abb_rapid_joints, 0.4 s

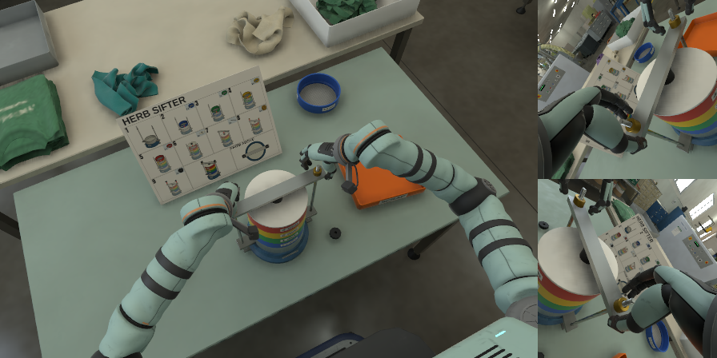R joints 63 38 -27 105 91 -113 62, 538 -103 297, 0 0 -100, 86 50 0, 40, tips 13 13 104, 18 66 105, 3 66 105. L joints 72 52 -44 106 93 -94 62, 536 111 296, 0 0 -100, -87 50 0, 41, tips 12 -13 105, 18 -66 106, 4 -66 105. Torso joints 255. Base. Camera 195 158 1062, 43 -17 -89, -43 -90 -3
T_ROB_R: MoveAbsJ [63.3,38.2,-27.3,104.5,90.7,-112.9,62.3], vmax, fine, tool0;
T_ROB_R: g_MoveTo 40.0;
T_ROB_R: Set_thumb [12.6,12.9,104.4];
T_ROB_R: Set_index [17.8,65.5,105.2];
T_ROB_R: Set_middle [3.4,65.5,105.5];
T_ROB_L: MoveAbsJ [72.0,51.9,-44.0,106.0,92.8,-94.0,61.9], vmax, fine, tool0;
T_ROB_L: g_MoveTo 40.7;
T_ROB_L: Set_thumb [12.2,-12.5,104.7];
T_ROB_L: Set_index [18.3,-66.1,105.6];
T_ROB_L: Set_middle [3.6,-65.6,105.3];
Set_torso [255.3];
Set_base [0.0,0.0,0.0];

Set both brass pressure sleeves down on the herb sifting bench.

T_ROB_R: MoveAbsJ [63.2,38.2,-27.5,104.6,90.4,-113.0,62.8], vmax, fine, tool0;
T_ROB_R: g_MoveTo 19.1;
T_ROB_R: Set_thumb [12.6,25.1,104.4];
T_ROB_R: Set_index [17.8,53.2,105.2];
T_ROB_R: Set_middle [3.4,53.1,105.5];
T_ROB_L: MoveAbsJ [72.0,51.8,-43.9,105.7,93.1,-93.8,61.1], vmax, fine, tool0;
T_ROB_L: g_MoveTo 18.6;
T_ROB_L: Set_thumb [12.2,-25.9,104.7];
T_ROB_L: Set_index [18.1,-52.5,105.6];
T_ROB_L: Set_middle [3.6,-53.3,105.3];
